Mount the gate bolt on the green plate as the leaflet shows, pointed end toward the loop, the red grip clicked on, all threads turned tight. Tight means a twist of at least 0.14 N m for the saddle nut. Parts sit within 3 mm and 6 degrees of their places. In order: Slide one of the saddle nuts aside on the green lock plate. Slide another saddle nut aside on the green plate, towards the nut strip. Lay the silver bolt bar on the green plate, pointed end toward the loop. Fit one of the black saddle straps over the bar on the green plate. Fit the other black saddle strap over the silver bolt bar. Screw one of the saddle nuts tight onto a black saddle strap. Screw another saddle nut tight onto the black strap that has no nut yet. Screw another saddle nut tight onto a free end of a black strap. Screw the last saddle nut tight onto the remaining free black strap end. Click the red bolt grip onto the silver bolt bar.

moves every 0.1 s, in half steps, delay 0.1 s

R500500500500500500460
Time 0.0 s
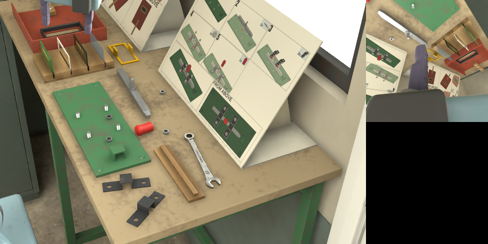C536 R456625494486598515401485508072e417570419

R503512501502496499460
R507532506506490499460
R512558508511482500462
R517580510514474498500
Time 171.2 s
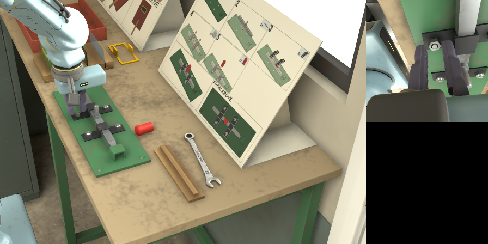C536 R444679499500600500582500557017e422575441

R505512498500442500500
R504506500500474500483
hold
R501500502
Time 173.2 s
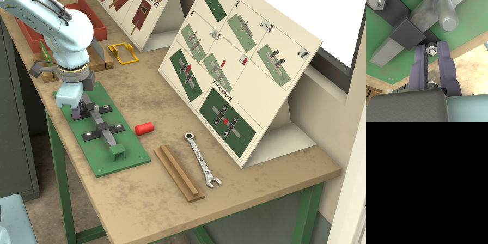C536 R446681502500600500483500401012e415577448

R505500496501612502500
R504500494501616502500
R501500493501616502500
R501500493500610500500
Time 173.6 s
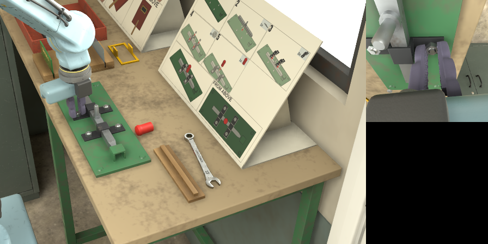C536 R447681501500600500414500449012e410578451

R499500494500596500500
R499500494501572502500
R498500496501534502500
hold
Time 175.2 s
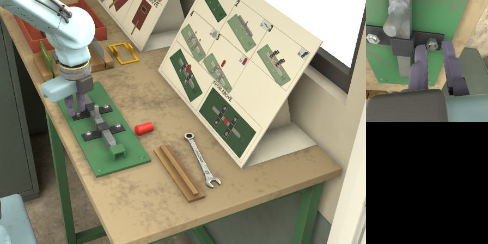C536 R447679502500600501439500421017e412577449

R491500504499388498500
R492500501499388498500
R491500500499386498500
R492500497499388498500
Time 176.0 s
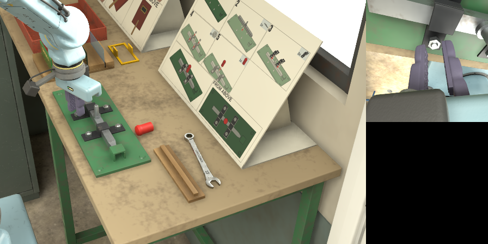C536 R444679502500600500585500447017e418576445

R499500492500394500500
R501500493500396500500
R504500494500398500500
R504500494499398498500
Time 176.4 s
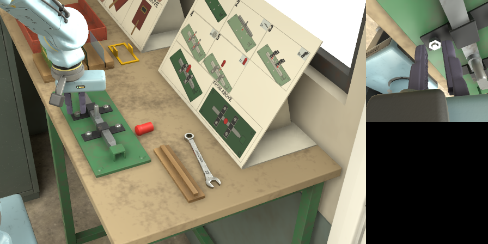C536 R443679500500600500597500524017e421575442

R504506494499406498500e504500498
R504512494500416500500
R504512498500442500500
R503506501500476500483
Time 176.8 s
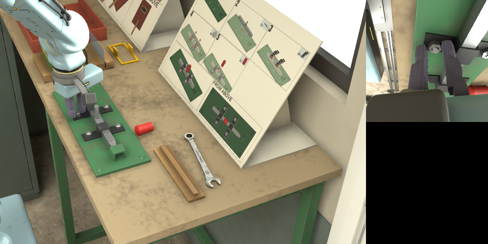C536 R444681499500600500562500579017e423575442

R501500502
R502500504
R500500500500526500500
R498500501501560502500
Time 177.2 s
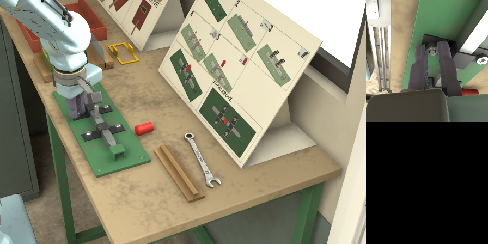C536 R445681499500600500559500581012e424575443

R497500503501586502500
R497500503500598500500
R499500503500602500500
R500500504500606500500
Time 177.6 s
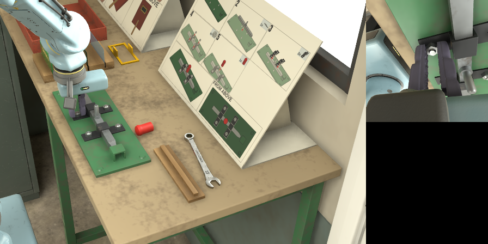C536 R444681500500600500596500528012e422576444

R500500504500606500500
R502500504501606502500
R502500504501608502500e481502511
R503500503501608502500
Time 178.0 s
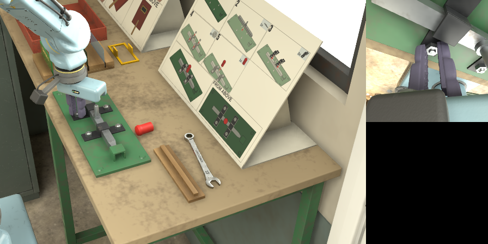C536 R444682501500600501587500451012e419576445

R503500501499608503500
R504500500499610503500
R504500500499610503500
R504500498501612502500
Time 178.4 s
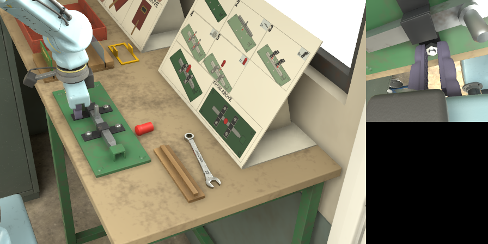C536 R445682502500600500523500403012e416577448

R503500497500612500500
R503500497501614502500e475504513
R502500495501616502500
R502500495501616502500
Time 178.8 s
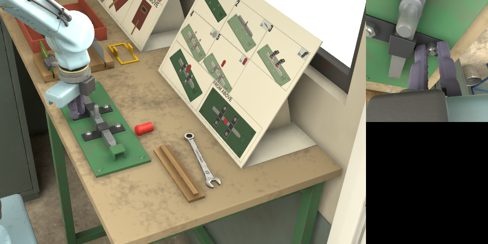C536 R447682502500600500441501419012e411577450

R501500493501618502500
R499500494501610502500
R499500494501594502500
R498500496501564502500
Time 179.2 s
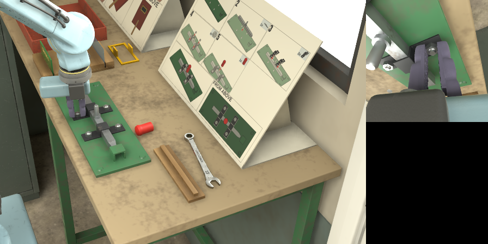C536 R447682501500600500401500489012e406579453

R499500498501528502500
hold
hold
R502498499498500501510
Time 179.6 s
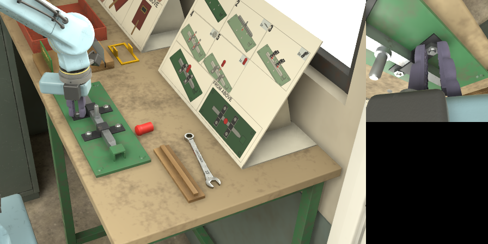C536 R447682500500600501400500510012e403579454

R504498498498494501505
R503494501500464500500
R501490506500430500500
R499490507500404500500
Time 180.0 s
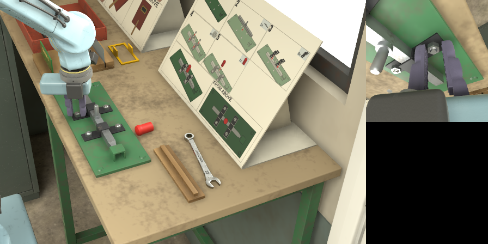C536 R448681501500600500400500491017e405579453

R496494506500388500500
R493498505500384500500
R492500506499386498500
R492500506499386498500e514498492
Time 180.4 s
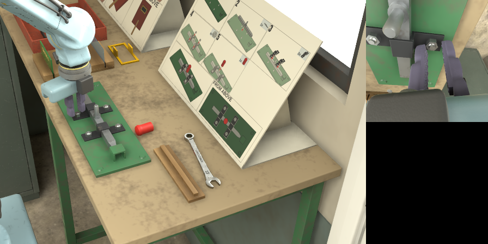C536 R447680502500600500439500421017e411577450

R493500503500388500500e512498493
R492500501500388500500
R493500499500388500500
R492500497500388500500
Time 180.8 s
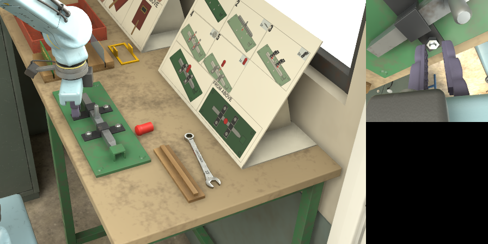C536 R445680502500600500519500402017e414576448

R494500496499392498500
R493500494499394498500
R495500493500392500500
R497500493500394500500
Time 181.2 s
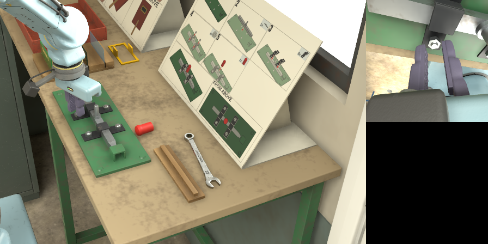C536 R443680501500600500585500447017e417576445

R499500494499394498500
R499500494499396498500
R504500494500398500500
R506500493500398500500
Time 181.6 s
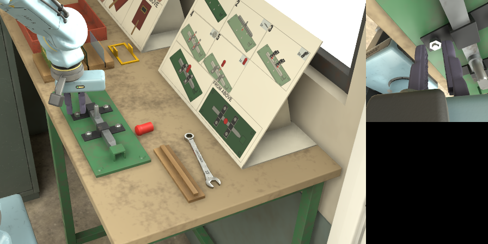C536 R443680500500600500597500524017e420575443

R504506494500404500500
R502512495500414500500e506502504
R503512497500444500500
R502506499500476500483
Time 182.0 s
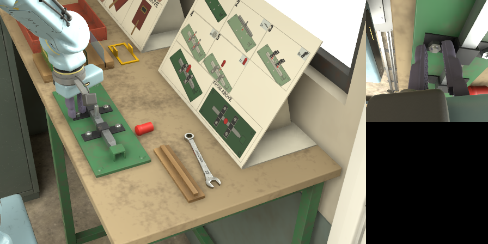C536 R444681499500600500562500579017e423575442

R503500503
R502500504500502500500
R498500501500526500500
R496500502500560500500
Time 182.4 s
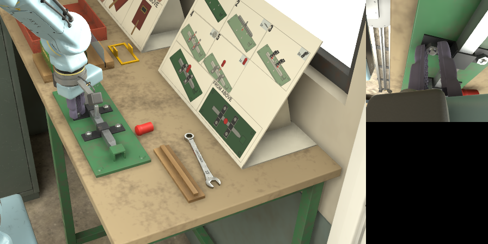C536 R445682499500600500560500580012e423575443

R497500503500586500500
R497500503501600502500
R498500505501606502500
R500500504500608500500
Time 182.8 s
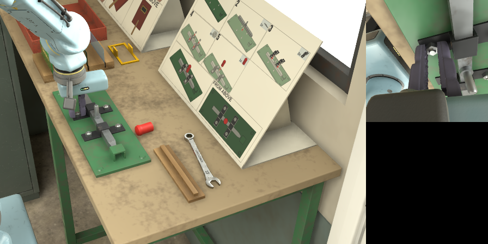C536 R444682500500600500596500527012e421576444

R500500504500608500500
R502500504500608500500
R502500504501608502500e481504513
R503500503501610502500
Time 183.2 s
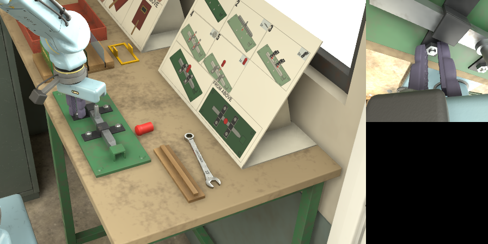C536 R444682501500600500586500448012e419576446

R503500503501610502500
R504500500499612503500
R504500500499614503500
R504500498501612502500
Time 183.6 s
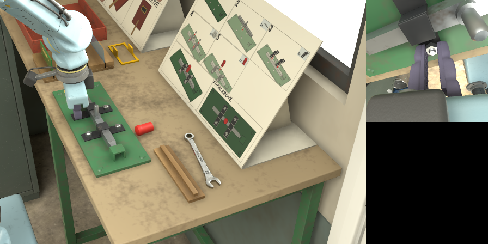C536 R445682502500600500519500402012e415577448

R505500498501612502500e475504513
R505500496501612502500
R504500494501616502500
R502500495501616502500
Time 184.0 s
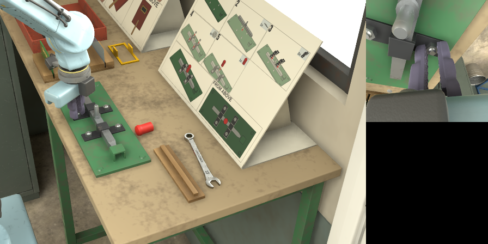C536 R447682502500600500438500421012e410578451

R501500493501618502500
R499500494501606502500
R499500494500590500500
R498500496498556501500e475508513
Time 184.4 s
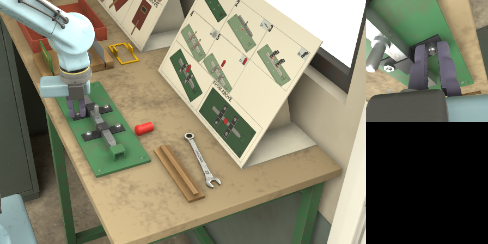C536 R447682501500600500400500492012e404579454

R498500496498522501500
R499500498500506500500
hold
R499500498501500502510
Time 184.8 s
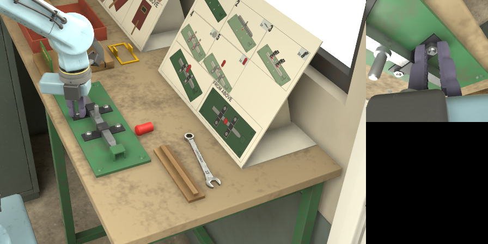C536 R447682500500600500400500509012e401581456

R499500498501500502505
R502500499
hold
hold
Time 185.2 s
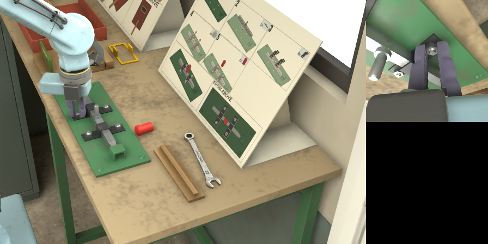C536 R447682500500600501400500509012e401580456

hold
hold
R502476499
R504452498499496498500
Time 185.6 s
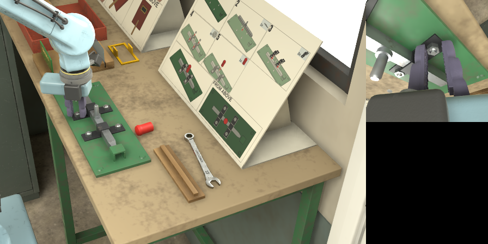C536 R448681500500600500400500510017e401580456

R507442497501486497500
R512446497501474497516
R518458496502466495500
R520472496501460493500
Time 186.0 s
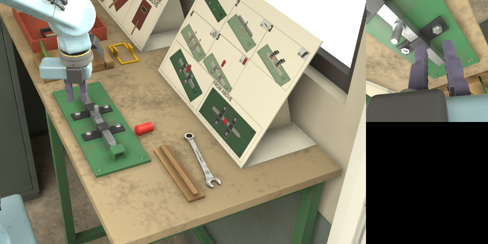C536 R450669500501600501400501496021e403577447

R527480492502446490500
R535482491501432488500
R541486489500422485500
R544492490498416481500
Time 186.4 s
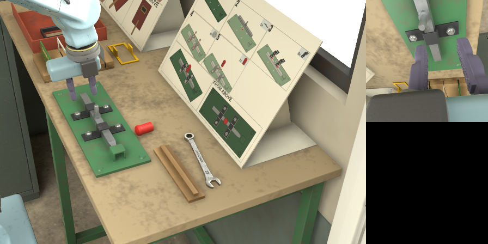C536 R456665498508600505412509453033e408574440

R545498489497414479500
R545500489496414480500
R545498489492414477500
R545500489490416476500
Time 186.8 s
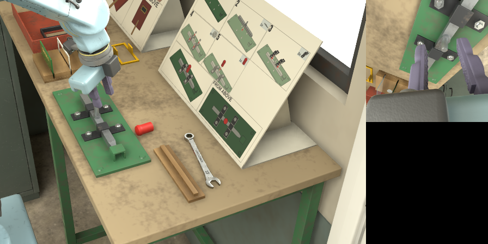C536 R466664496517598511461517410033e413573436

R544502490487416475500
R544506490487418475500
R535510491489430479500
R530516493489444481500
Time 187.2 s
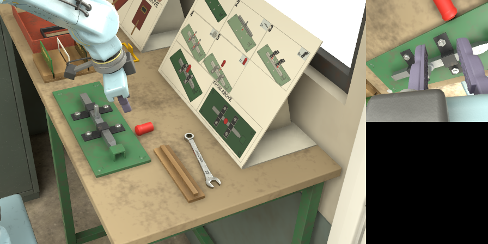C536 R476665494526595517524511403033e416572434

R524526494491456484500
R519536494493466488500
R512542497494480492500
R504540500498492496500
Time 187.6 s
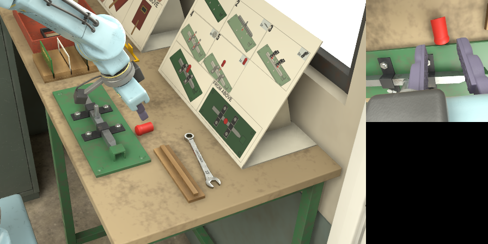C536 R481672492530593520553501415033e419573437

R500524500499498498500
R502508499
R500500500500500500500
R500500500
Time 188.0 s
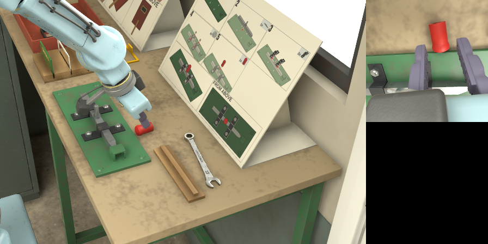C536 R481676493531593520555500416033e420574441

hold
hold
R510514502
R518528505
R516536506
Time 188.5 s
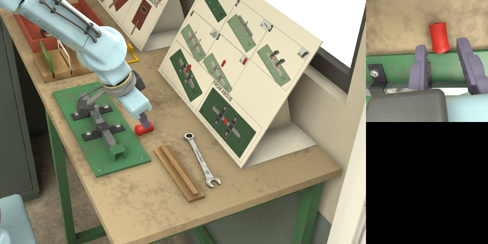C536 R481677493531593520555500416033e421575442

R508532503
R502520499
hold
hold
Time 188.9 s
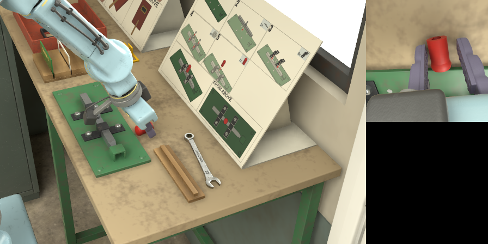C536 R484684494531593520555500416033e425577447

R500500500500500500467
hold
hold
hold
hold
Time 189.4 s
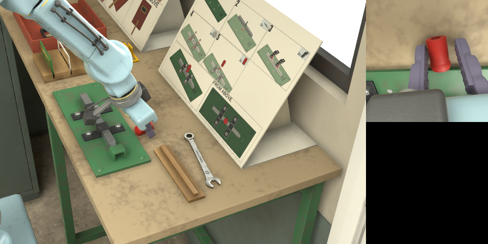C536 R484684493531593520555500416027e425577447

hold
hold
hold
hold
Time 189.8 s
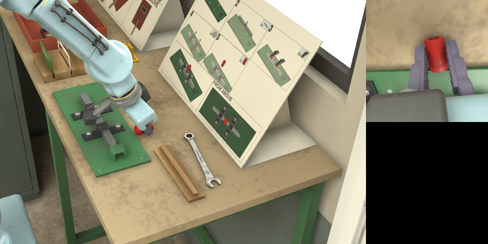C536 R484684493531593520555500416021e425577447

hold
R498478501502500504500e490494487
R494458501504504509500
R487456501510512518500
R482464504514518531500
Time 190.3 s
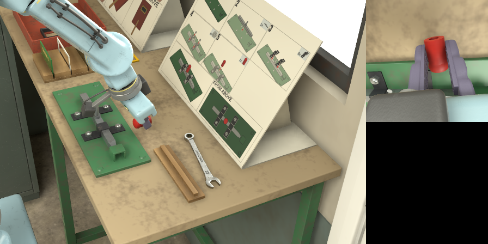C536 R483678494527594521552504415021e423576444

R472470506519528548500
R464472507521536563500
R456476510520542574500
R453478512516544580500
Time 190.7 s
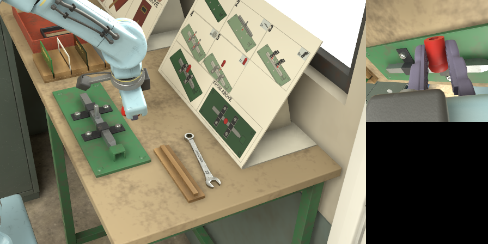C536 R476671495496595531524531408021e426574438

R453476512511542585500
R454476509504540590500
R456476509498536590500
R456476509493532588500
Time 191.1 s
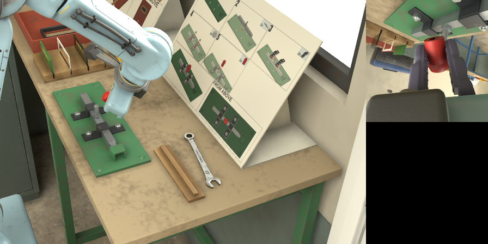C536 R466666497452576544472534410021e434577441

R461482506491524578500
R471494504492516562500
R482512504494510542500
R490522502495504524500
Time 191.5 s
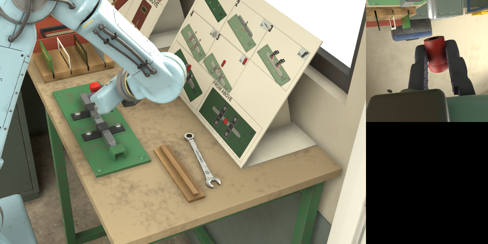C536 R459663498427547550446506416021e443581446

R496518500499502512500
hold
hold
hold
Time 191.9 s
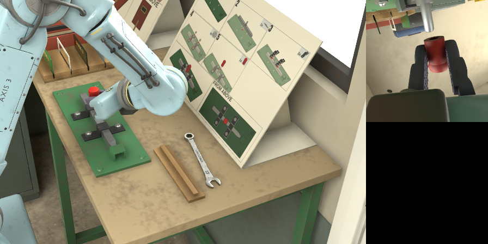C536 R458666498424542550445501417021e447584449

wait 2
R501504502
R501510502498500501500
R502512504
R500512504e502508514
